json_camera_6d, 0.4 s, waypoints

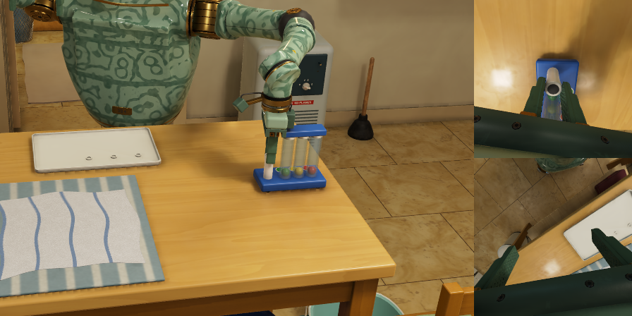R -499 -373 1961, -7 88 47, 99 13 -9, 110. L 77 -6 1830, -8 88 46, -5 -47 88, 24. Base. Camera 938, 7 -88 -47
{"right": {"position": [-0.499, -0.373, 1.961], "rotation": [0.142, -0.462, 0.876, 0.988, 0.127, -0.093], "gripper": 0.110}, "left": {"position": [0.077, -0.006, 1.830], "rotation": [-0.996, -0.044, -0.079, -0.049, -0.468, 0.883], "gripper": 0.024}, "base": [0.000, 0.000, 0.000]}

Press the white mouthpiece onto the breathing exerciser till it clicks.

{"right": {"position": [-0.499, -0.373, 1.961], "rotation": [0.141, -0.461, 0.876, 0.988, 0.127, -0.093], "gripper": 0.110}, "left": {"position": [0.078, -0.009, 1.828], "rotation": [-0.996, -0.037, -0.075, -0.049, -0.472, 0.880], "gripper": 0.038}, "base": [0.000, 0.000, 0.000]}
